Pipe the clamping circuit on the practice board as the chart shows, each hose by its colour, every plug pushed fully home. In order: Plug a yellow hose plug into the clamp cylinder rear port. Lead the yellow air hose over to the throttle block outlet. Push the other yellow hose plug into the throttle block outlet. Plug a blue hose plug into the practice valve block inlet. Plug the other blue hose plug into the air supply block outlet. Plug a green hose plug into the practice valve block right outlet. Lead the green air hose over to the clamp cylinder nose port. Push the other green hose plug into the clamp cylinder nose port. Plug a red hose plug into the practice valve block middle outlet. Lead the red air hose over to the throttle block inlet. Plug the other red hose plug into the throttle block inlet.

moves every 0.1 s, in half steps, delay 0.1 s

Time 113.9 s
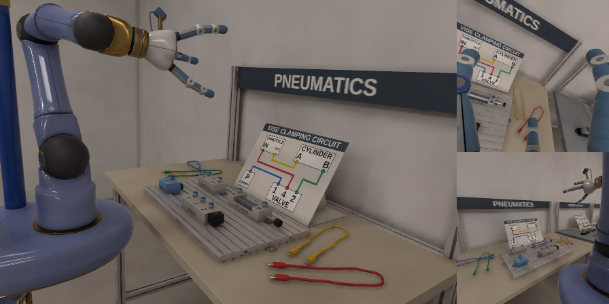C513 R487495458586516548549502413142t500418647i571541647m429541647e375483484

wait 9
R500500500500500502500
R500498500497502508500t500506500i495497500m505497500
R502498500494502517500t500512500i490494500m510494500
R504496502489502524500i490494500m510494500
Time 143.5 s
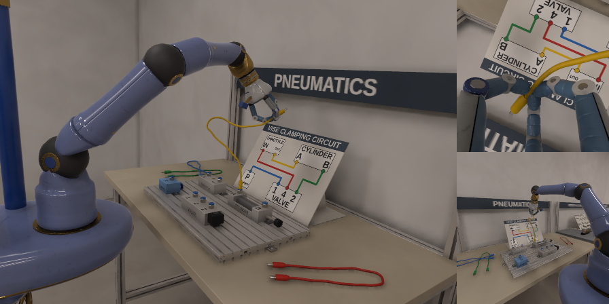C513 R540536532559580510466514593002t500487632i506506632m495505633e463499454

R462500535448470490500t500507496i494494495m508494494
R461502531449472492500t500508495i492494493m509493492
R459502529449472494500t500507496i494494495m508494493
R459502525447472496500t500506497i496496496m506495495
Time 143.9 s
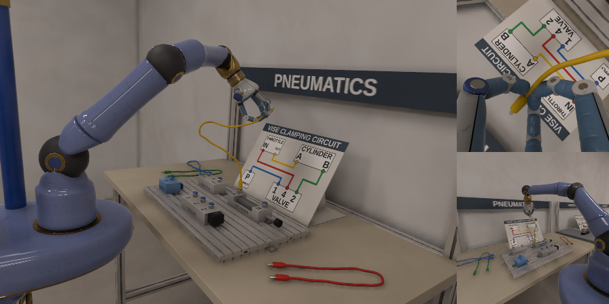C513 R532536539564576494450548573003t500487633i506506632m495505633e461498466

R460504523447474498500
R460506521448474500500i495495496e492510551
R458508519446474502500t500507496i494494495m508494493e494512549
R459512515446474504500t500506497i495495496m507494495
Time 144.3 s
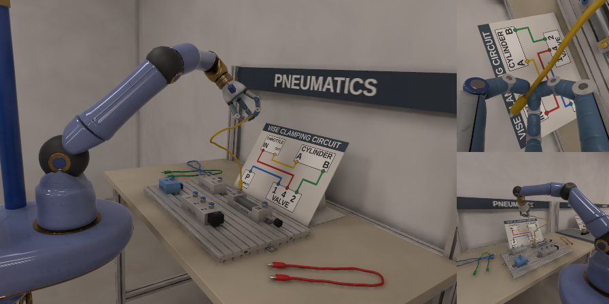C513 R524537543567571479439569539003t500487633i506506632m495505633e459499477

R461514513446476504500m506495495
R461516513446476506500
R461520513447476508500e467498548
R463524510447478510500e462496549
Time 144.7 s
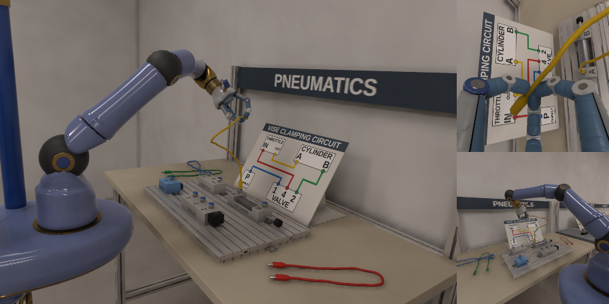C513 R515540546570563465433574498003t500487633i506506632m495505633e456501487

R465528508447478510500m507494494e464500549
R469536508447480514500m506495495e467506548
R473542509446480517500e470512550
R475548509448480518500m507494494e477518547
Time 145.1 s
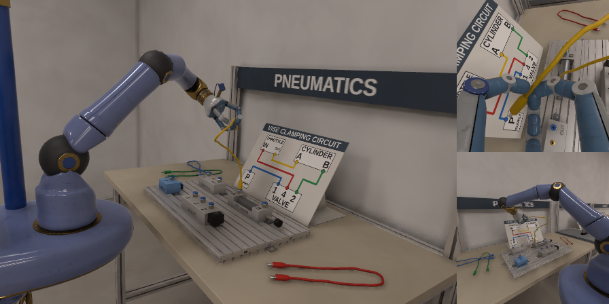C513 R509547547571553453430559461003t500487633i506506632m495505633e449501497

R477560509450478520500m506495495e483522542
R481568506452478522500t500507496i494495495m507494494e490526537
R485574506458478523500i495495495
R489578505467480524500t500506497i495496496m506495495
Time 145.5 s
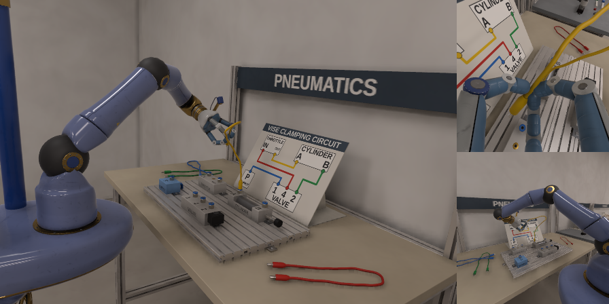C513 R504559549571545446431529433003t500487633i506505632m495504633e445505506

R492576503472482521500
R496568502476486519500
R498556500484490514500
R500542500489492509500
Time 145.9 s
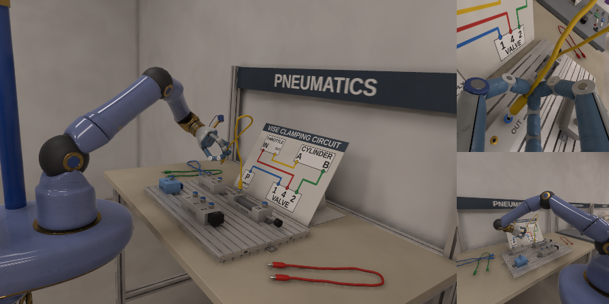C513 R503575549571545446437505422003t500487633i506506632m495504633e447512510

R500522500495494505500
R500508500
hold
hold
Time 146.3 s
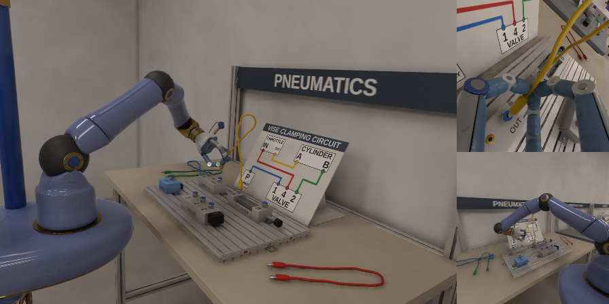C513 R503579550571545446440500420003t500487633i506506632m495504633e448514511

hold
R500506498
R501514494
R501518494
R502516496
